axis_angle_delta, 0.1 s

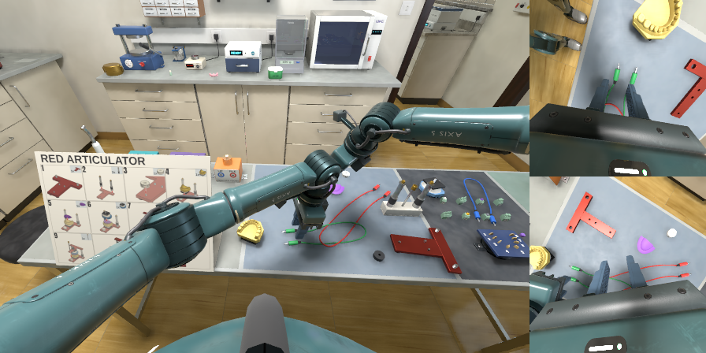R 589 -191 171, 38 18 -91, 63 -77 11, 31. L 463 -89 74, -1 13 -99, 99 13 1, 32. Base. Head 0 42. Camera 113 0 576, 74 0 -67, 0 -100 0

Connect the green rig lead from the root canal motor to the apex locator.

left position: -0.1 0.2 -2.1; gripper: 2.5
base: 0.0 0.0 0.0
